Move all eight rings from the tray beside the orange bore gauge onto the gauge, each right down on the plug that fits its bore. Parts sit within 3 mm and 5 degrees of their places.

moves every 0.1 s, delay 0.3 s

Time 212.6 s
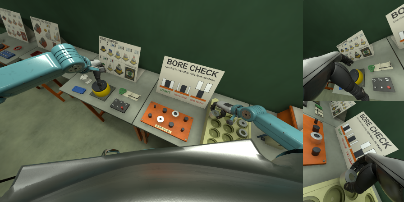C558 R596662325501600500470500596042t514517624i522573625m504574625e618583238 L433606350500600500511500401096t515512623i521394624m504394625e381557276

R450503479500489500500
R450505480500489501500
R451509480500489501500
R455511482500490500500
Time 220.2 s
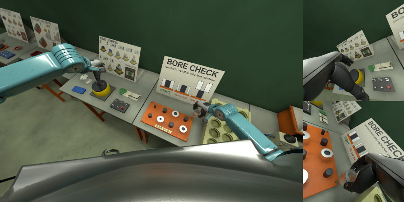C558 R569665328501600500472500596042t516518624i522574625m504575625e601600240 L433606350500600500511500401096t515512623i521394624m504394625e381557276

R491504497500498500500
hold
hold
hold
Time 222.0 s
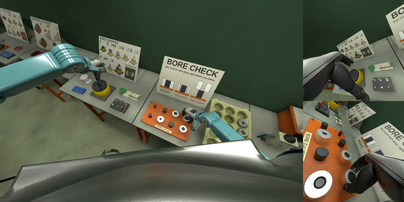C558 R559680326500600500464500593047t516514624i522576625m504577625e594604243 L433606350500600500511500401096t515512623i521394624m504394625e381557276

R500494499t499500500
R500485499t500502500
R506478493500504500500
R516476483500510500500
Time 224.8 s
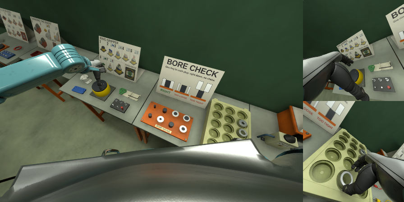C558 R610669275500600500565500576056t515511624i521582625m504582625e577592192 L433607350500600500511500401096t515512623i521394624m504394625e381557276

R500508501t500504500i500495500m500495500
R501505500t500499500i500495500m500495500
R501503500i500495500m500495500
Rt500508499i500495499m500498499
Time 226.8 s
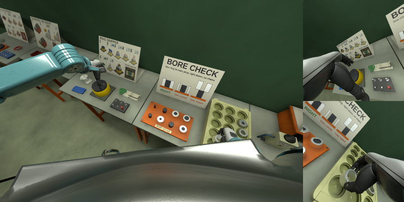C558 R590662291501600500543500590042t516517624i522574625m504575625e582596199 L433606350500600500511500401096t515512623i521394624m504394625e381557276

R455499536501483501500
R455499535501483500500
R454498535500482500500
R454498536500482501500
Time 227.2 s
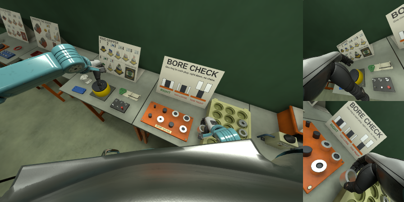C558 R571662306500600499519500598042t516517624i522574625m504575625e584604214 L433607350500600500511500401096t515512623i521394624m504394625e381557276

R455499536500483501500
R455501535500483501500
R455503535500483500500
R456507535501483500500
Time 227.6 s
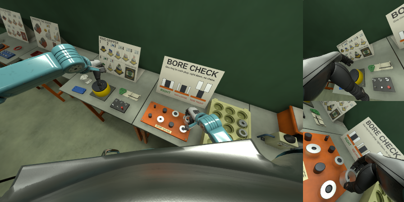C558 R551662321500600500494500600042t516517624i522574625m504575625e582609232 L433607350500600500511500401096t515512623i521394624m504394625e381557276

R457511534501483501500
R463513529500486501500
R471512522500490501500
R482508513500493501500
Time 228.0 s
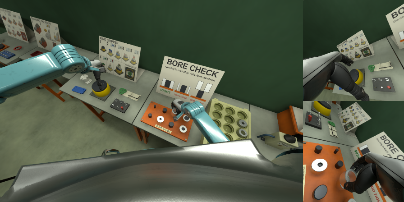C558 R533665335501600500469500595042t516517624i522574625m504575625e575611252 L433607350500600500511500401096t515512623i521394624m504394625e381557276

R493503505
hold
hold
hold
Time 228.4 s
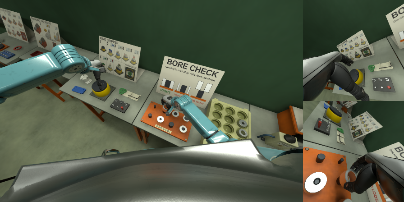C558 R523669343501600499456501590042t516517624i522574625m504575625e571610261 L433607350500600500511500401096t515512623i521394624m504394625e381557276

R499505500502500499500
R498510500503500498500
R498514499
R499516499
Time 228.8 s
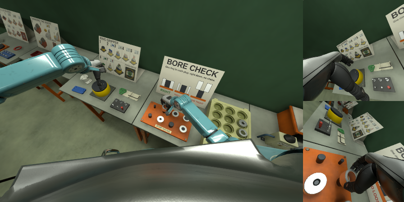C558 R522669344500600500456500590042t516517624i522574625m504575625e570610261 L433607350500600500511500401096t515512623i521394624m504394625e381557276

R500517500500500499500
R500517500t504531492i498480495m501488497
R499512500t501511499i499493499m500496499
R500507500t500499500i500501500m500501500e502499503
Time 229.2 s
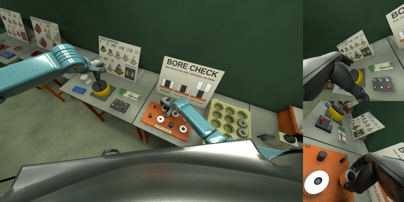C558 R522676343502600502456499590042t516517624i522574625m504574625e568611261 L433607350500600500511500401096t515512623i521394624m504394625e381557276

Re504499503
Rt500499500i501502500m500502500
Rt500499500i500502500m500503500
Rt500495500i500506500m500506500
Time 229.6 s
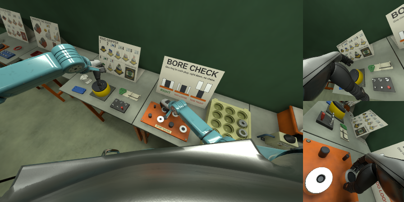C558 R522680344503600502456499590045t516515625i522575625m504575626e567610263 L433607350500600500511500401096t515512623i521394624m504394625e381557276

Rt500494500i499507500m500506500
Rt500497500i499504500
R500496500
R500488500t500502500
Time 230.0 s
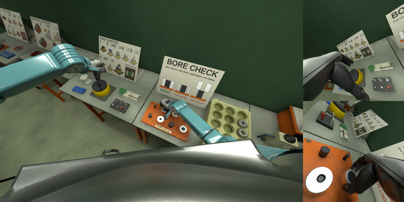C558 R522680344503600502456499590053t516512625i522579625m504580626e568610262 L433607350500600500511500401096t515512623i521394624m504394625e381557276

R505480497500503500500
R517475490500507500500
R530476484500511501500
R541481478500514501500
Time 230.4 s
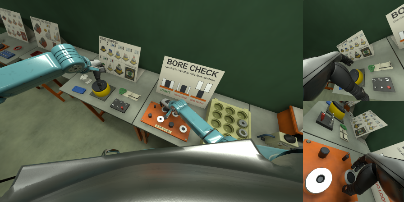C558 R522677343503600502457499590057t516510625i521582625m504583626e569611261 L433607350500600500511500401096t515512623i521394624m504394625e381557276

R547488475500517500500
R549492474500518500500
R549494475499518500500
R549497474499518500500
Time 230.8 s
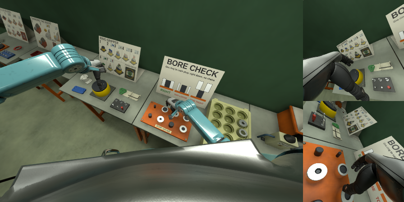C558 R535668336502600502472498596056t516511625i521582625m504583626e578611247 L433607350500600500511500401096t515512623i521394624m504394625e381557276

R549499474500518500500
R549500474500518500500
R549500474500518500500
R549500474500518500500
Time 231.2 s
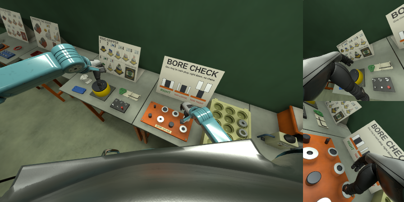C558 R556666325502600501499499600056t516511625i521582625m504583626e584609231 L433607350500600500511500401096t515512623i521394624m504394625e381557276

R549500474500518500500
R549501474500518500500
R548501474499518500500
R548501474499518500500e502490481
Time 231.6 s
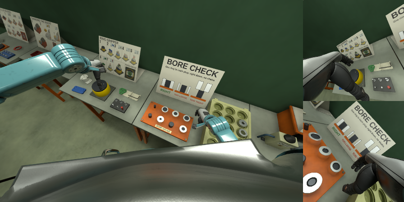C558 R577666314501600501524499597056t516511625i521582625m504583626e586604218 L433607350500600500511500401096t515512623i521394624m504394625e381557276

R549500474500518500500e503490483
R549500474500518499500
R549501474500518500500
R549501474500518500500
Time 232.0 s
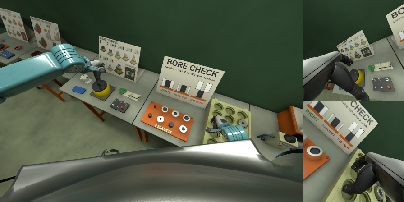C558 R597666303500600500549500587056t516511625i521582625m504583626e587600210 L433607350500600500511500401096t515512623i521394624m504394625e381557276

R548502475499518500500
R547504475499517500500
R542506478500515500500
R534506482500513499500
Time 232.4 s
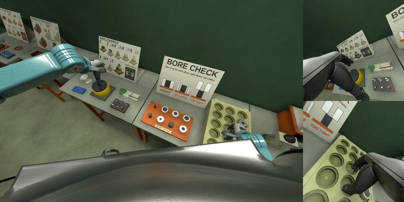C558 R618666292500600501570500572056t516511625i521582625m504583626e587598205 L433607350500600500511500401096t515512623i521394624m504394625e381557276

R522504488500509499500
R510502494
hold
hold
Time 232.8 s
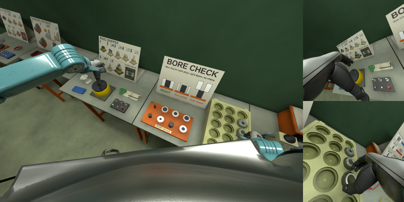C558 R634668284500600500583500556056t516511625i521582625m504583626e588597205 L433607350500600500511500401096t515512623i521394624m504394625e381557276

hold
R500506501
R500511500t499503500i500497500m500497500e501501504
R500513500t499505500i500495500m500494500
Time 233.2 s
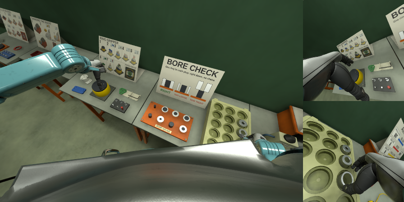C558 R635669283500600500584500554056t516511625i521582625m504583626e588598205 L433607350500600500511500401096t515512623i521394624m504394625e381557276

R500511500i500495500
R500508500t500504500i500495500m500494500
R500505500t500499500i500495500m500494500
R500503500t500499500i500495500m500494500
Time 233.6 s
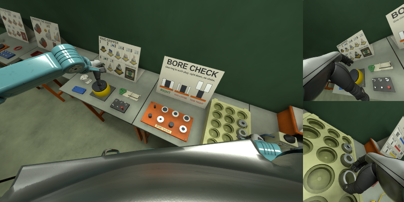C558 R635674283500600500584500554048t515514625i521578625m504578626e587599207 L433607350500600500511500401096t515512623i521394624m504394625e381557276

Rt501507499m500497499
Rt502524495i499488497m500494497
Rt503539489i499480494m501490496
Rt504541487i499476493m501487496
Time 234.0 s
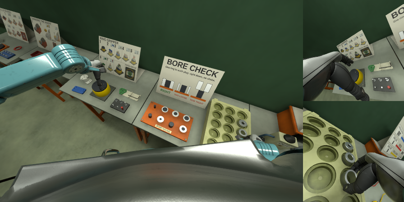C558 R635675283500600500584500554045t515513625i521573626m504574626e587599207 L433607350500600500511500401096t515512623i521394624m504394625e381557276

R501498500t503541487i499474492m501485496
R501494500
R500487500
R500478500t504541486
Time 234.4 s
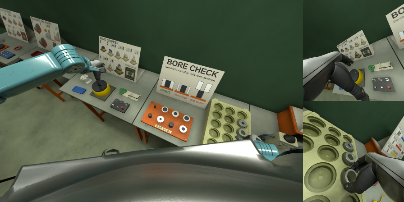C558 R635675283500600500584500554042t515517624i522573625m504574625e587599207 L433607350500600500511500401096t515512623i521394624m504394625e381557276

R492472503500497500500
R479473507500492500500
R465480511500487501500
R456490514500484501500
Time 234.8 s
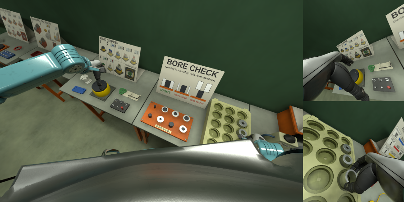C558 R634667283501600500583500556042t514517624i522573625m504574625e588597204 L433607350500600500511500401096t515512623i521394624m504394625e381557276

R453497515500482500500
R451499516500481500500e501500499
R451499515500481500500e503500501
R452499515500481500500e503501504
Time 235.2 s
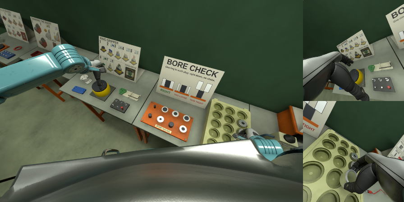C558 R618662288500600500569500572042t514517624i522573625m504574626e587595201 L433607350500600500511500401096t515512623i521394624m504394625e381557276

R452499515500481501500e502503506
R451500516500482501500e503505509
R451499516500482501500
R452499515500481500500
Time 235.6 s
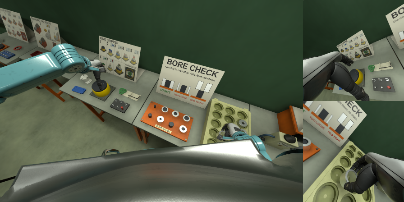C558 R597662295501600500547500588042t514517624i522573625m504574626e588596202 L433606350500600500511500401096t515512623i521394624m504394625e381557276

R452499515500481500500
R452499515500482501500
R452499515500482501500
R451500515500481501500
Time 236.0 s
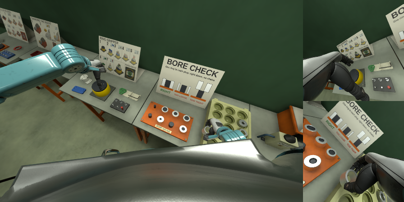C558 R577662301501600500522500598042t514517624i522573625m504574626e588599208 L433606350500600500511500401096t515512623i521394624m504394625e381557276

R452502515500481500500
R452505515500481500500
R452508515500482501500t505541486
R453511515500482501500
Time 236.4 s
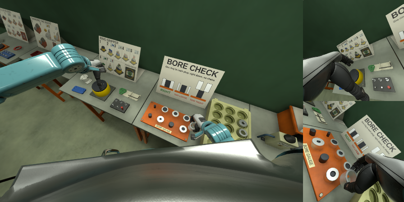C558 R556662308501600500495500600042t514517624i522573625m504574626e588604218 L433606350500600500511500401096t515512623i521394624m504394625e381557276

R459512513501484501500
R468512510500488501500
R479509507500492501500
hold
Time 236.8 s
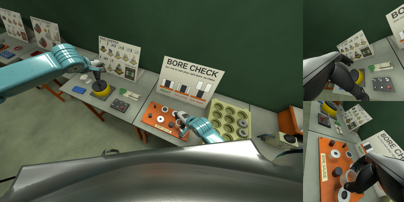C558 R537667314501600500470500595042t515517624i522573625m504574626e584608230 L433606350500600500511500401096t515512623i521394624m504394625e381557276

R498500500
R500499499
hold
R500500500
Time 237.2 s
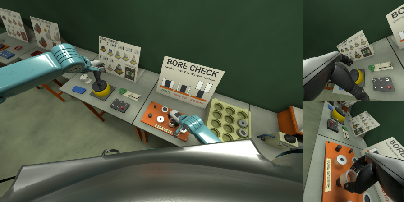C558 R532669315500600500463500593042t515517624i522573625m504574626e582610234 L433606350500600500511500401096t515512623i521394624m504394625e381557276

R499504500501500499500
R498508500501500498500
R498512500501500498500
R499515500
R500517500
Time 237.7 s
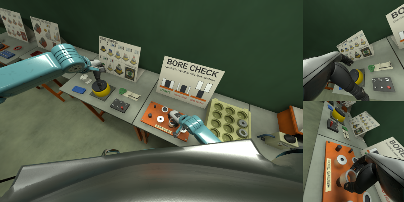C558 R531671315501600501463500593042t515517624i522573625m504574626e581610234 L433606350500600500511500401096t515512623i521394624m504394625e381557276

R500517500t504532492i499480495m500488497
R500512500t501511499i500493499m500496499
R500506500t500499500i500501500m500501500
R500502500i500501500
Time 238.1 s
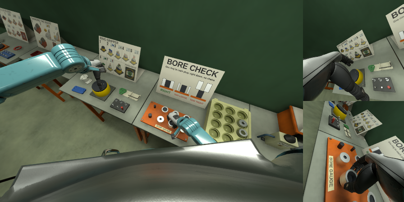C558 R531678316502600501463500593042t515517624i522573625m504574626e578611235 L433606350500600500511500401096t515512623i521394624m504394625e381557276

Rt500499500i500502500m500502500
Rt500499500i500502500m500502500
Rt500495500i500505500m500506500
Rt500494500i499507500m500507500
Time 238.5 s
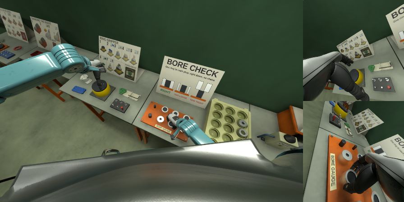C558 R531680316502600501463499593047t515514625i522576626m504577626e578611235 L433606350500600500511500401096t515512623i521394624m504394625e381557276

Rt500497500i499505500m500504500
R500496500
R500487500t500502500
R507479499500503500500
R520475497500508500500
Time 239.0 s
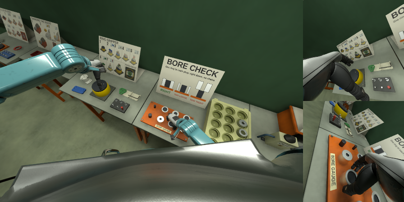C558 R531680316502600501463500593058t515509625i521582626m504583626e578611235 L433606350500600500511500401096t515512623i521394624m504394625e381557276

R533477495500513500500
R542484494500516500500
R546490494500518500500
R547493494500519500500
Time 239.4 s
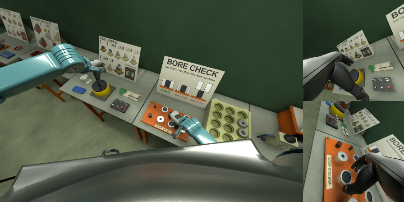C558 R537671315502600501470499595056t515511625i521582626m504582626e582609230 L433607350500600500511500401096t515512623i521394624m504394625e381557276

R547494493500519500500e507492481
R547496493500519500500
R548498494500519500500
R548499494500519500500
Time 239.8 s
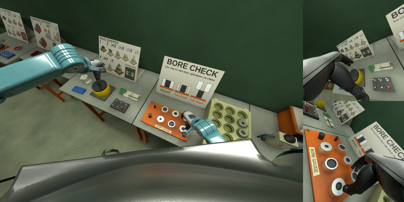C558 R556667312501600501496499600056t515511625i521582626m504582626e585606221 L433606350500600500511500401096t515512623i521394624m504394625e381557276

R547500493500519500500
R547501493500519500500
R547501493500519499500
R547500494500518499500
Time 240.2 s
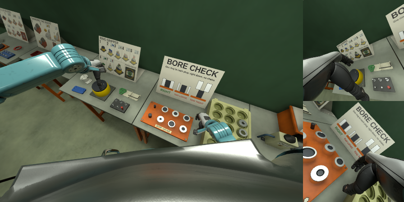C558 R576666310501600501523499597056t515511625i521582626m504582626e586603215 L433606350500600500511500401096t515512623i521394624m504394625e381557276

R547500494500518500500
R547500494500519500500e503499502
R547500493500519500500
R547500493500519500500
